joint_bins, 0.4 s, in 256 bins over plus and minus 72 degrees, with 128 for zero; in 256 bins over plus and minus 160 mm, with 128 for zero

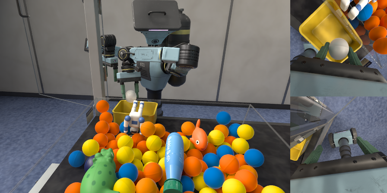R joints 106 13 -81 100 -72 100 -90, 357 10 1056, 0 0 -100, 0 -100 0, 110. L joints 122 49 -108 121 99 -98 -35, 383 255 1018, 11 27 -96, 98 -21 5, 58. Torso joints 213. Camera 895 1017 1390, -58 -72 -38, -78 62 0

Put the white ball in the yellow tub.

128 128 128 128 128 128 128 255 116 128 118 133 112 141 134 131 128
